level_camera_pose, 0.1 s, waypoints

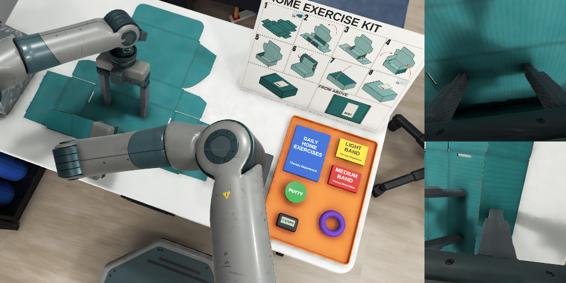R -245 980 270, 14 91 39, -30 42 -86, 0. L -248 1008 384, -14 91 -40, 94 0 -33, 100. Base. Camera 1767, 0 96 27, 100 0 0
R439745317514591539470542414000 L438752346486591460594500467100 B500500500

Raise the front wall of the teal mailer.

R440748320514591540470542414000 L438755345486591461594500467100
